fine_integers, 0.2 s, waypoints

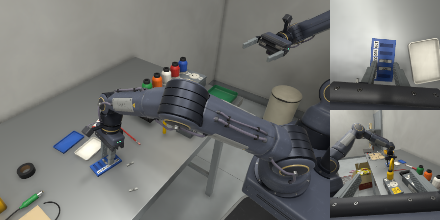R 356 -96 294, 18 98 -12, 98 -17 7, 110. L 515 515 23, 0 26 -97, 100 1 0, 36. Camera -34 728 674, 58 -52 -62, -67 -74 0
35573,-9604,29434,-14058,-12618,-13214,11000,51487,51475,2305,-20698,-20888,-2757,3619

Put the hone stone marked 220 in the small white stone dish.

35554,-9601,29443,-14048,-12623,-13221,11000,51522,51477,2292,-20703,-20897,-2772,3319
